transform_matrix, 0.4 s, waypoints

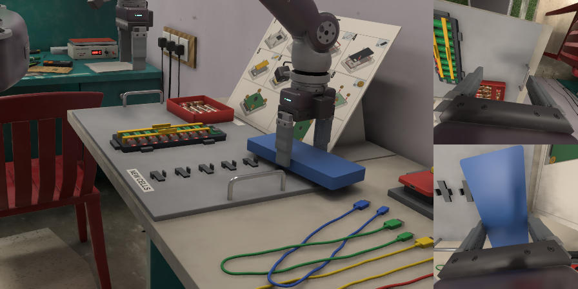R 604 -192 41, 0 -1 -100, 97 24 -1, 83. L 389 228 143, -1 0 -100, -7 100 0, 94. Base. Camera 115 -939 363, 37 87 -33, 92 -38 4
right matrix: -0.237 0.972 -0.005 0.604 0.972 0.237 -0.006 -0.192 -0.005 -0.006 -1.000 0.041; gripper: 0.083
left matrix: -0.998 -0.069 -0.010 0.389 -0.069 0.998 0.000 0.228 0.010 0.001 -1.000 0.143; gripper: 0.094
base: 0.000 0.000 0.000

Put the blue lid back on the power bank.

right matrix: -0.575 0.818 -0.006 0.554 0.818 0.575 -0.008 -0.132 -0.003 -0.009 -1.000 0.066; gripper: 0.066
left matrix: -0.998 -0.069 -0.009 0.389 -0.069 0.998 0.000 0.228 0.009 0.000 -1.000 0.143
